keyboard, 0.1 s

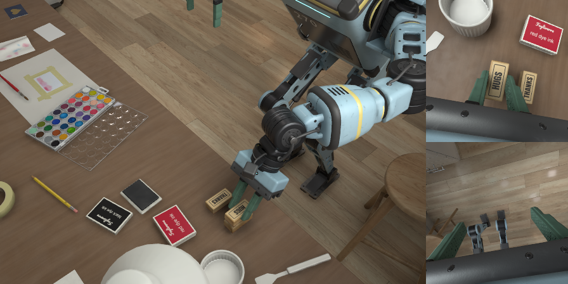R -26 633 1088, 0 100 0, -65 0 76, 110. L 61 766 510, -38 87 -32, -66 -1 75, 29. Camera 820, 0 73 68, 100 0 0

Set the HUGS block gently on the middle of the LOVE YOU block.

L> f2 x29
